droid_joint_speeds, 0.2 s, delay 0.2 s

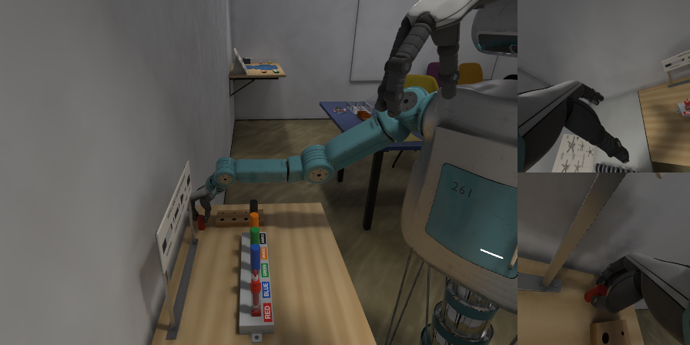R joints 38 36 10 48 2 -60 37, 506 -658 845, 0 0 -100, 48 -88 0, 21, tips 15 29 124, 24 65 125, 6 65 125. L joints 123 7 -60 75 72 -115 61, 472 27 1383, 0 0 -100, -100 0 0, 96, tips 15 12 123, 21 -106 124, 4 -106 125. Torso joints 350. Base. Camera 834 252 1465, -48 -77 -43, -85 53 -1

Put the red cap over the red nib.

[-0.09, 0.02, 0.04, 0.19, 0.05, -0.12, -0.02, 0.95, 0.002, 0.034, -0.011, 0.000, 0.000, 0.000, 0.000, 0.003, -0.005, 0.00, 0.00, 0.00, 0.00, 0.00, 0.00, 0.00, 0.00, 0.000, 0.000, 0.000, 0.000, 0.000, 0.000, 0.000, 0.000, 0.000, 0.000, 0.000, 0.000, 0.00]
